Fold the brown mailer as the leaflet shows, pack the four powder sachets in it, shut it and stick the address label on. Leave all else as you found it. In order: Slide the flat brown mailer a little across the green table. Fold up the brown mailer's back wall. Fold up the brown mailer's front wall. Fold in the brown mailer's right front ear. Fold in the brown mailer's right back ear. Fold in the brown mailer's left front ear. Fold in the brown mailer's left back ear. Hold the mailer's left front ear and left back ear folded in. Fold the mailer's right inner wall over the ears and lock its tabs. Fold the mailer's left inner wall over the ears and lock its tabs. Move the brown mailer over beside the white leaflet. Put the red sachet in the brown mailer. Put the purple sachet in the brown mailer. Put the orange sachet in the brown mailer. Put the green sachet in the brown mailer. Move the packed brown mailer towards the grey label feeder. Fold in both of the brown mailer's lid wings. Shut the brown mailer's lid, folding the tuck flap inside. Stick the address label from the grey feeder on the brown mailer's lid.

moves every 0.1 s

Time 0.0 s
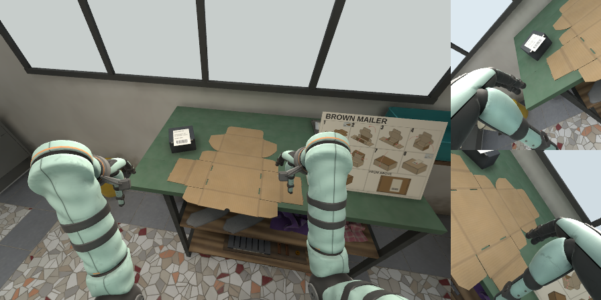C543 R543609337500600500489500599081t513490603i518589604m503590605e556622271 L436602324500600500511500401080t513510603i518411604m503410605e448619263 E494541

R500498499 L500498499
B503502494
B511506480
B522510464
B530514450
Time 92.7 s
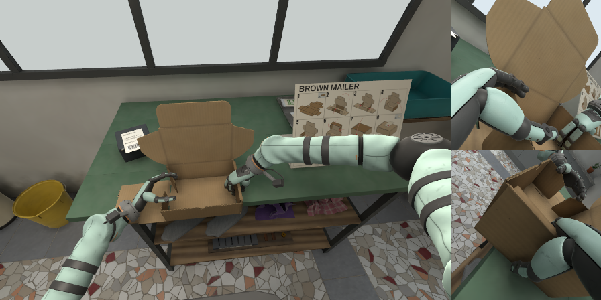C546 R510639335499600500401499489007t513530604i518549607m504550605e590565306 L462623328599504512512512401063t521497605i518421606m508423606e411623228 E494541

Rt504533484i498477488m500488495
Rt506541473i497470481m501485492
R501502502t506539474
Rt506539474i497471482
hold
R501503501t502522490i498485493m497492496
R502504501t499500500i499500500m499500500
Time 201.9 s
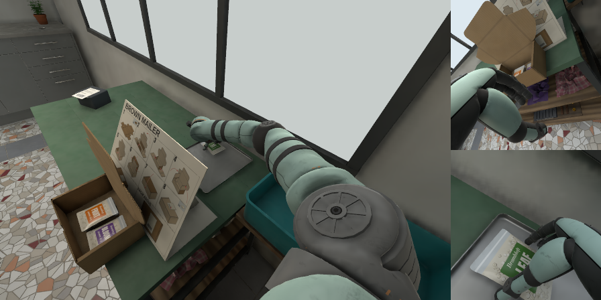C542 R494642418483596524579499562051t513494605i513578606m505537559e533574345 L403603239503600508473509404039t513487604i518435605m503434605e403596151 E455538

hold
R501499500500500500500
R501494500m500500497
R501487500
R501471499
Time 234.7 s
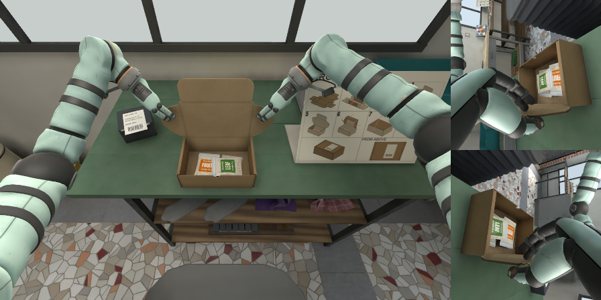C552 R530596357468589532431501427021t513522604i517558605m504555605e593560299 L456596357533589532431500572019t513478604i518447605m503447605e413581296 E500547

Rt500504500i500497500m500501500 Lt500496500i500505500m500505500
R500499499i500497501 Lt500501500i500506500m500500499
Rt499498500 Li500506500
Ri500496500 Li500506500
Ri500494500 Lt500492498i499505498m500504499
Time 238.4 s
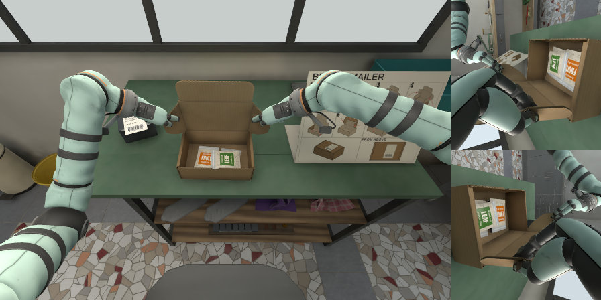C552 R527597350482579559405501470000t511531603i517539604m505547603e611562286 L460597350518578560405500530000t511469603i517462603m503454604e414604278 E500547

R487500488512514503500 L513500489512485497500t508468482i498519488m502512493
R485500488513513503500t510536478m502492496 L514501489513486498500t507474487i499515491m501509495
R483502489514512502500m502495497 L516502490513488498500t507472485i498517489
R481504490514513501500 L519503490513488498500t506469482i498520487e525521473
R481505490513513501500t506535478i497473481 L519505490513488499500t506466479i498523484m501508495e513517472
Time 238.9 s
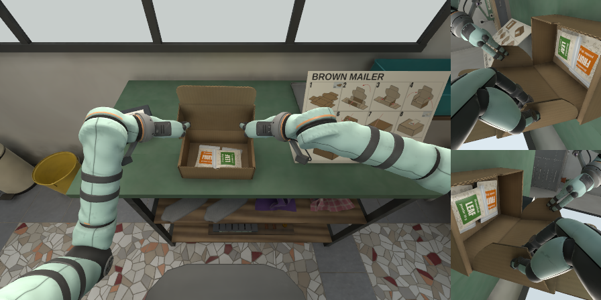C552 R519598346497562578400501495000t516532603i518541605m503542601e609573284 L467598346503561579400500504000t514469603i517460604m503458603e426618264 E500547

R488507488514505500500 L512507487514496500500e496512470
R495510484516496499500i497470479m501499500 L504510484515505502500m500505497e488509467
R499514482516492497500 L500513482515509503500i498524483m499503498e488508464
R502517482515491495500t503533479 L499515482515510504500e488506464
R504521482515491493500 L497519482515510507500e486504465
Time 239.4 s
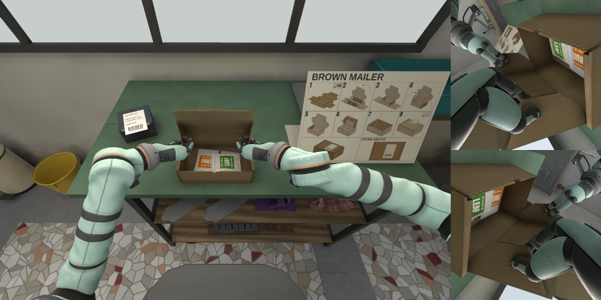C552 R516604338493536593401506490000t517533603i517541605m504542601e609588275 L470605337508535593401494511000t516467602i517458604m504459602e422623245 E500547

R505523483514491492500 L496521484514508508500t503468480i498527481e487502466
R504522486512496495500 L496520487511504504500e495502469
R503521489509501499500 L497518490508499500500
R502519491505507504500 L498516492505493495500t502469481
R501516494501511509500 L500514494502489490500e518503473
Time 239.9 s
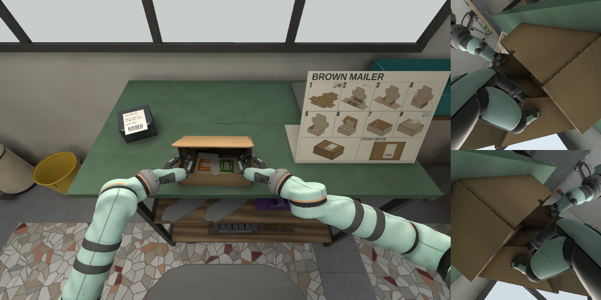C552 R518614332494520598401508492000t516533603i517541605m504542601e609600260 L468615332506520598401492507000t516467602i517458604m504459602e422625228 E500547

R501515495499512513500 L500512495499489487500e509501480
R501514496497511513500 L499511496497491486500e502499486
R501510498498507508500t504533479 L499506498498494491500e500499493
Le500500498
R501503499499501500500
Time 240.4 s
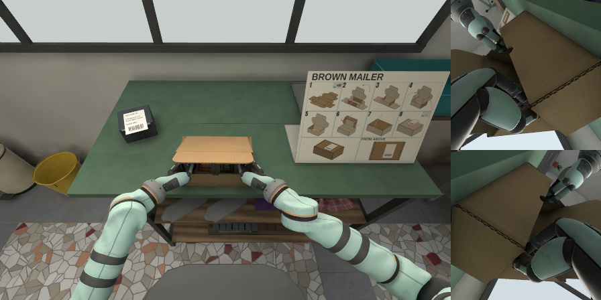C552 R518619331502522598400492504000t513533603i517541605m504544601e600613246 L468619331498522598400508496000t514468602i517459604m504458602e424625221 E500547

Lt503468480m500504499
hold
hold
R500498499500500500500i497469478
Rm499498500
L500499499
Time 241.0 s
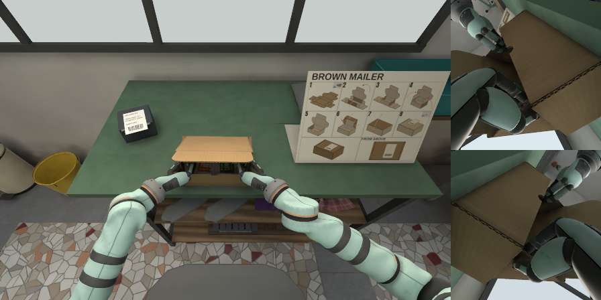C552 R518618331502522598400491504000t513533603i517541605m504544602e600613246 L468619331498522598400508496000t514468602i517459604m505457602e424625221 E500547

hold
R500498499500500500500
hold
Li498528480m499503499
hold
hold
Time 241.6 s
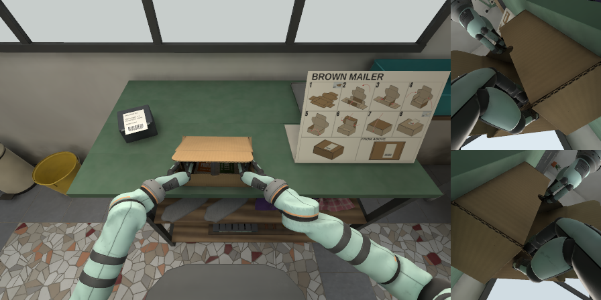C552 R518618331501521598400491503000t514533603i517541605m503544602e600613246 L468619331498522598400508496000t513468602i517459604m503457603e424625221 E500547

Rt502518492i498483491m500499499 Lt502482492i499515492m500502499
Rt500501500i500499500m500499500 Lt501500500i500500501m501500500
Rt500499500i500501500m500501500 Lt500501500i500499500m501499500
Rt500499499i500501499m500502500 Lt500501499i500498499m501498500
R500499500t500499499i500503500m500503500 Lt500501499i500498499m500497500
Rt500499499i500504499m500503500 Lt501501499i500494500m500497500
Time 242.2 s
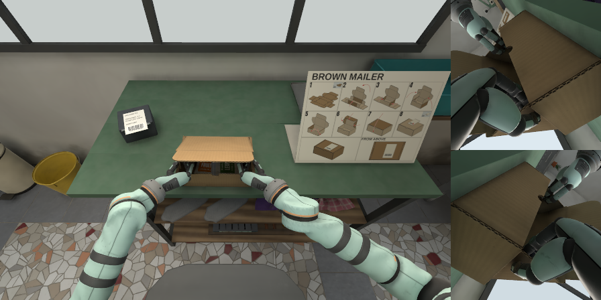C552 R518618331502522598400491504002t513529603i518542605m503546602e600613246 L468619331498522597400508496002t513472603i517458605m504455603e424625221 E500547

Rt500493501i500516500m500510502 Lt500508501i500486500m500490501
Rt500487501i500519499m500513502 Lt500513502i500485501m500487502
Ri500515500 Lt500513502m499488502
Rt500495501m500505501 Lt500505501i501494500
Lt500499500
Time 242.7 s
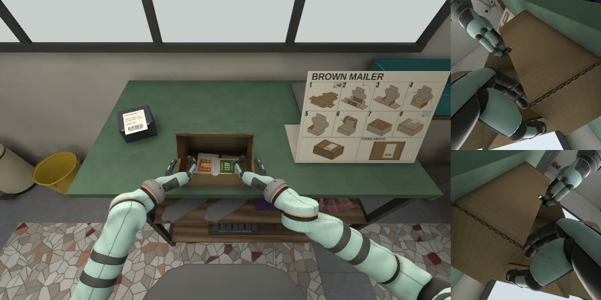C552 R518618331502522598400491504030t513517604i518560605m503560605e600613246 L468619331498522597400508496031t513484604i518441605m503441605e424625221 E500547

hold
Li500499500
Rm500501500 Lm500499500
R500496496498500499500 L500495496498500500500
R500493491494501499500 L500490490495500500500
R500490487492501499500 L501486486493500500500e499499498
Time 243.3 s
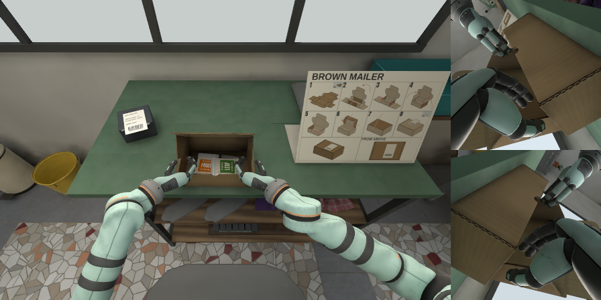C552 R518617328503528596400493505030t513518605i518561605m503561605e601612247 L468617328498527596400508495029t513482604i518440605m503440605e425625220 E500547

R500487485493500500500 L501484485493500500500e495499500
R507484485494500500500 L492483485494500500500e493498498
R520480484 L479480484e482495494
R527479487497500501500 L472479487497500499500e475493496
R528482493493502503500 L471482493493498497500
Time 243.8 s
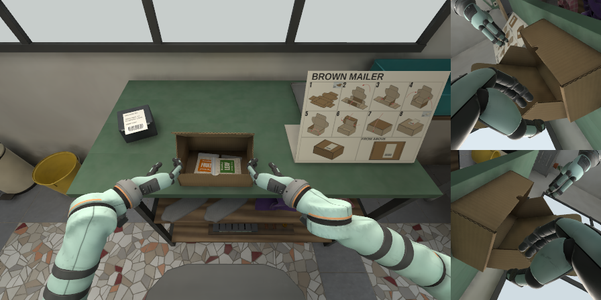C552 R527608321503537593400492506030t513518605i518561605m503561605e611604247 L459608321498537593401508494029t513482604i518440605m503439605e418623219 E500547

R527485500489504505500 L472486500489497495500
R526487505487504505500 L474489504487496494500
R519490505490503504500 L480491505490497496500
R508495502495502502500 L491495502495498498500
hold
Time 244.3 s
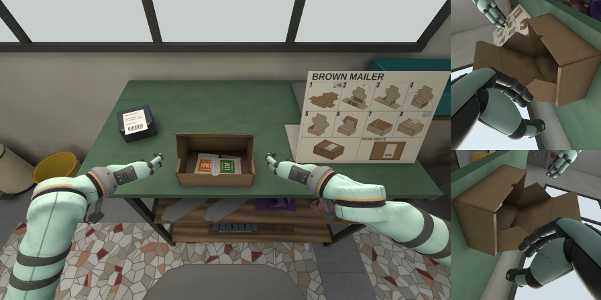C552 R537604322504553585402487513030t513518605i518561605m503561605e621591248 L449604322496553585402514487029t513482604i518440605m503439605e407619225 E500547

hold
hold
R500499499
L500499500
L500499500
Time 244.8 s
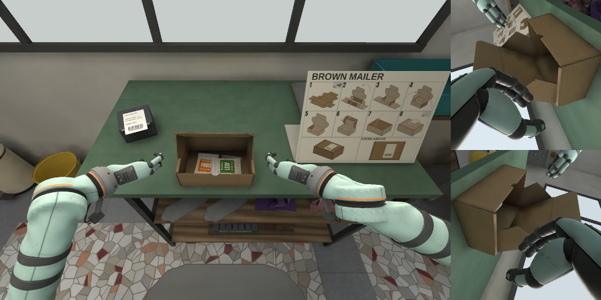C552 R537604322504552585402487513030t513518605i518561605m503561605e621591248 L449604322496552585402514487029t513482604i518440605m503439605e407619225 E500547

hold
hold
hold
Re493513492
Re484528483
Re478533480
